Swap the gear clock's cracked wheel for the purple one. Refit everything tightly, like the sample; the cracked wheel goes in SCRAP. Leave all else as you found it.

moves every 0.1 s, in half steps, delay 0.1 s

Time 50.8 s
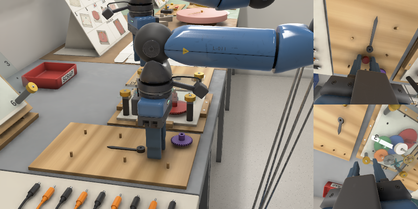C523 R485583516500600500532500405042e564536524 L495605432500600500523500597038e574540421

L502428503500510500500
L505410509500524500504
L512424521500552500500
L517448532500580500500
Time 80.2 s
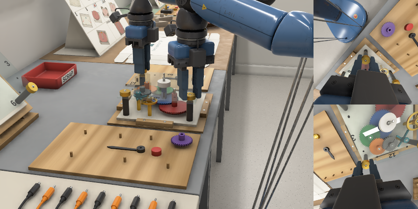C523 R485590516500600500478500403023e565536524 L515590469500600500413500451025e574540416

hold
hold
R500500500500500500500 L500500500500500500500
hold
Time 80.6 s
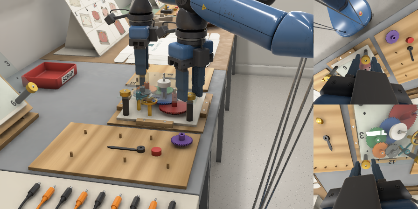C523 R485590516500600500487500401034e565536524 L515590469500600500418500442035e574540416

R500498500500508500500 L500500500500508500500
R500498500500546500500 L500500500500546500500
R500500500500588500500 L500500500500588500500
R500500500500606500500 L500498500500606500500
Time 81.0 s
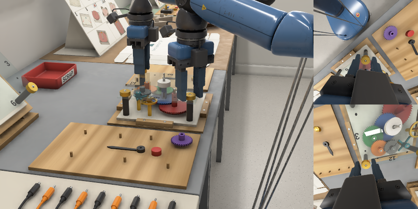C523 R485590516500600500455500411034e565536524 L515590469500600500404500473035e574540416

R500500500500610500500 L502498499500610500500
R500500500500610500500 L502500499500610500500
R500500500500610500500 L500500500500610500500
R502500499500610500500 L500500500500608500500
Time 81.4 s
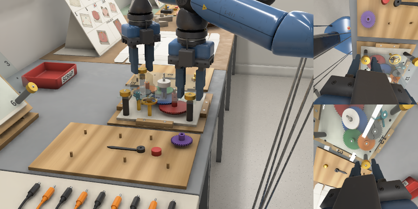C523 R485590516500600500407500464034e565536524 L515590468500600500410500544035e574540415

R502498499500610500500 L500500500500610500500
R500498500500608500500 L500500500500610500500
R500500500500608500500 L500500500500610500500
R500500500500610500500 L500500500500610500500
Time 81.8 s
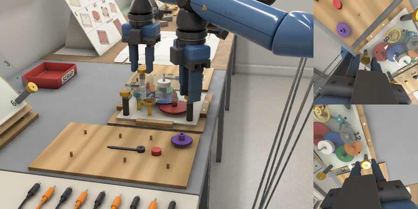C523 R485589516500600500410500544034e565536524 L515590469500600500472500596035e574540415

R500500500500610500500 L500498500500610500500
R500500500500610500500 L500498500500610500500
R500500500500602500500 L500500500500602500500
R500500500500564500500 L500500500498562501500
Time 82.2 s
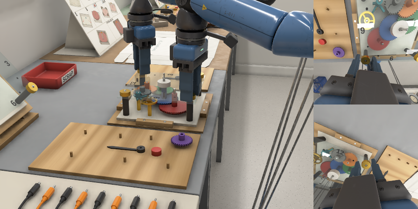C523 R485590516500600500472500596034e565536524 L515590468500600501552500585035e575540415

L500500500498522501500
hold
R500498500500500500466 L500500500500498500465
hold
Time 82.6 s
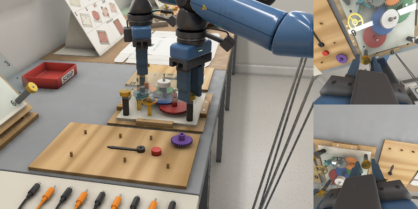C523 R485590516500600500491500600034e565536524 L515590469500600500567500574035e574540415

hold
hold
hold
hold
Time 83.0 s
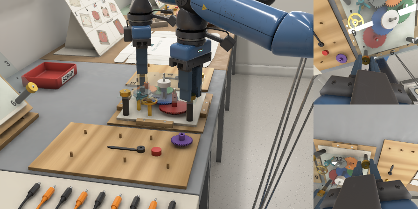C523 R485590516500600501491499600024e565536524 L515590469500600500567500575023e574540415

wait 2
R500500500500454500500 L502498499500454500500
R500500500500406500500 L502498499500408500500
R500500500500392500500 L500498500500392500500
R500500500500392500500 L500498500500390500500
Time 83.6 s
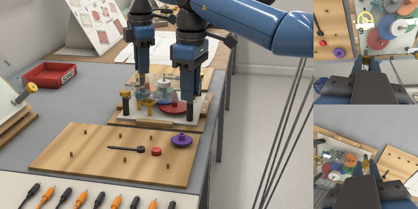C523 R485589516500600500448500586024e565536524 L515590468500600500528500596023e574540416

R500500500500390500500 L500498500500390500500
R500500500500390500500 L501498502500390500500
R500500500500390500500 L501498502500390500500
R500500500502390499500 L500498500500392500500
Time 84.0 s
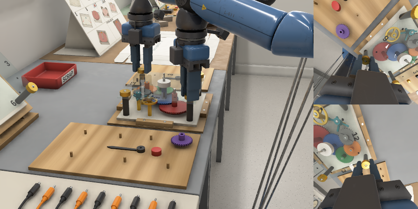C523 R485589516500600500402500520024e565536524 L515590468500600499448500585023e574540416

R500500500502390499500 L500498500501392502500
R500500500500390500500 L500498500501390502500
R500500500499390498500 L500498500500390500500
R500500500502390499500 L500500500500390500500
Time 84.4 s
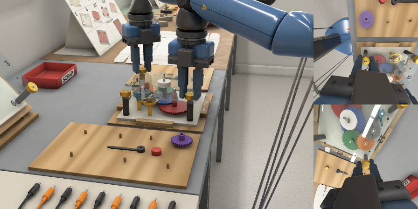C523 R485589516500600500420500440024e565536524 L515589468500600500402500519023e574540416

R500500500500390500500 L500500500500390500500
R502500499500398500500 L500498500500398500500
R501496502500438500500 L500496500500436500500
R500494500500478500500 L498496501
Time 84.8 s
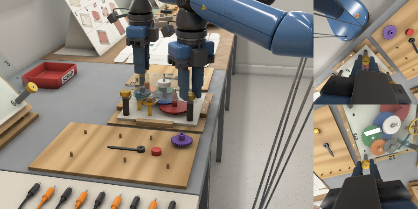C523 R485589516500600500483500401024e565536524 L515589468500600500416500446023e574540416

L498496501
L500498500501500502500
L500498500
hold
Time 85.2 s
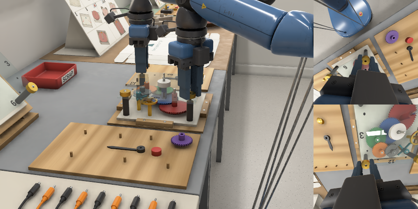C523 R485589516500600500487500401024e565536524 L515589468500600500418500442023e574540415

hold
R500482500 L500482500
R501466502500506500500 L495466499500506500500
R503470512500536500500 L467470487500536500500
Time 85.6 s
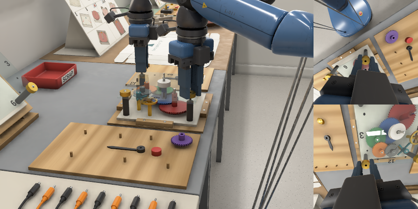C523 R485586516500600500487500401024e564536524 L515586468500600500418500443023e574540416

R506484525500570500500 L437484473499570498500
R506494529500586500500 L422494468499586498500
R505498532500588500500 L418498468498590501500
R505500532500590500500 L417500466499594503500
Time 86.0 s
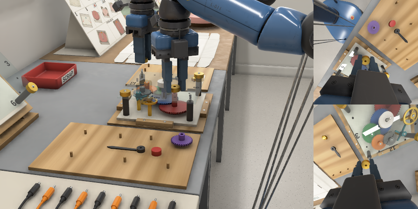C523 R486583522499600500439500421024e566537526 L501583463501600500400501491023e566540422

R507500531500592500500 L417498463501596502500
R507498531500596500500 L415498463500596500500
R508498533500598500500 L413500464498598501500
R506500534500598500500 L411500465499600503500
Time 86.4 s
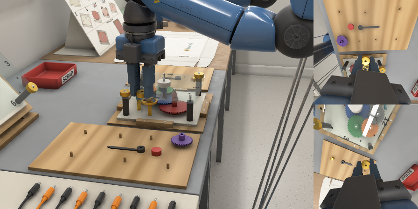C523 R488583529499600500402499480024e567537527 L483583455501600501420500559023e554539427

R506500534500600500500 L410498463499602503500
R506498534500600500500 L410502463498602501500
R507498535500598500500 L410508463498600501500
R506500534500598500500 L425532468500584500500
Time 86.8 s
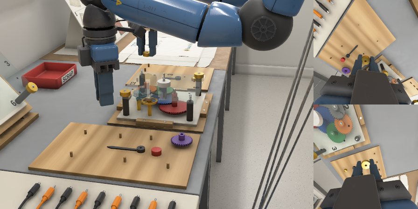C523 R489583535499600500411499545024e568537529 L465583448500600500474500597023e542536428

R508504533500600500500 L449566477501560502500
R508508533500600500500 L474582488499534503500
R508514533500598500500 L492578498
R507536531500590500500 L501562502
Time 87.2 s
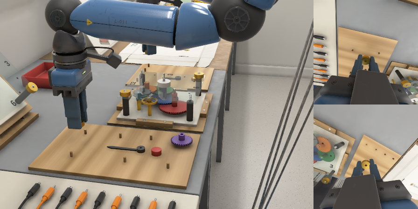C523 R490584543500600500475500597024e569537531 L453598442500600500522500598023e531532428

R507564526500576500500 L504540502
R503576517500550500500 L504520502
R501574506 L501508502
R501556502
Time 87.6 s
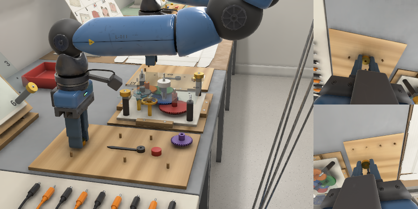C523 R491598548500600500522500598024e569537531 L453606443500600500522500598023e531532428

R502536499501500502518 L500500500500500500519
R500518500
R500508500500500500500
hold
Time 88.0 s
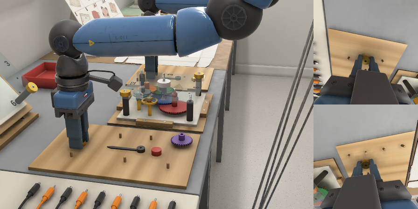C523 R491605548500600500522500597024e569537531 L453606443500600500522500598023e530532428

hold
hold
R502498499
R502484499 L502484499
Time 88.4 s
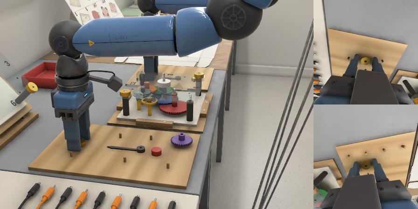C523 R491606548500600500522500597042e569537531 L453606443500600500522500598042e530532428

R500462500 L502462499
R502434496500504500500 L502434503500508500500
R507410491500512500500 L505410509500520500500
R517412478500538500500 L513414518500546500500
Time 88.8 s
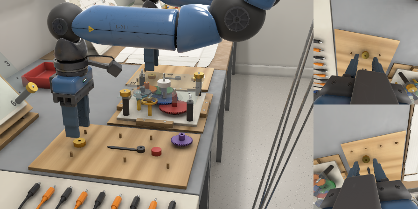C523 R492592547500600501526500596042e570538531 L453592444499600500528500596042e532533428

R534436459500570500500 L521440527499578498500
R544466445499592498500 L525466534499596498500
R548488441499600498500 L525484538499600498500
R548498441500600500500 L524496537500600500500
